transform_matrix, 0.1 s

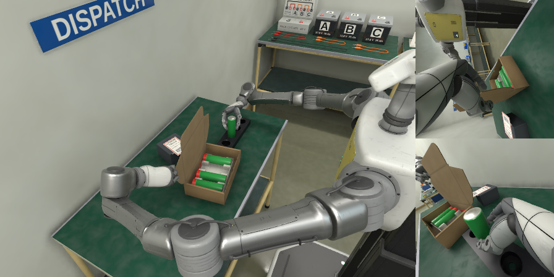R 641 -273 79, -41 70 -58, 87 50 0, 18, tips 15 27 134, 15 76 135, 7 47 75, -11 44 66. L 668 234 212, 33 -71 -62, 91 43 0, 17, tips 15 -28 134, 16 -74 135, 7 -47 80, -11 -43 71. Base. Camera 208 726 939, 38 -66 -65, -88 -48 -3
right matrix: -0.290 0.867 -0.406 0.641 0.506 0.499 0.703 -0.273 0.812 -0.002 -0.583 0.079; gripper: 0.018; thumb: 0.015 0.027 0.134; index: 0.015 0.076 0.135; middle: 0.007 0.047 0.075; ring: -0.011 0.044 0.066
left matrix: -0.263 0.905 0.334 0.668 0.559 0.425 -0.712 0.234 -0.786 0.000 -0.618 0.212; gripper: 0.017; thumb: 0.015 -0.028 0.134; index: 0.016 -0.074 0.135; middle: 0.007 -0.047 0.080; ring: -0.011 -0.043 0.071
base: 0.000 0.000 0.000

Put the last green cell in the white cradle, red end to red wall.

right matrix: -0.290 0.866 -0.407 0.642 0.506 0.499 0.703 -0.273 0.812 -0.002 -0.583 0.092; gripper: 0.003; thumb: 0.018 0.062 0.121; index: 0.022 0.042 0.122; middle: 0.007 0.047 0.072; ring: -0.011 0.044 0.063
left matrix: -0.263 0.905 0.334 0.668 0.559 0.425 -0.712 0.234 -0.786 -0.001 -0.618 0.212; ring: -0.011 -0.043 0.072
